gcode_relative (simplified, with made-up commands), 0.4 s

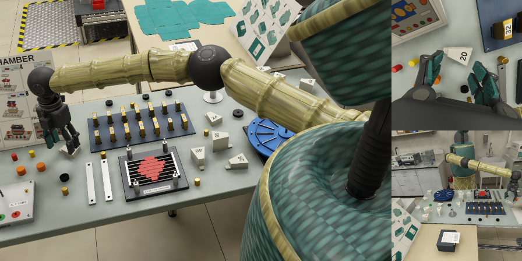R 877 277 59, -1 0 -100, -78 -62 1, 66. Base. Camera -159 391 899, 66 -39 -64, -51 -86 -1

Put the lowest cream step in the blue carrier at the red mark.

G91 G1 X1.4 Y-1.7 Z-7.8 A0.0 B0.1 C1.0 S66.2
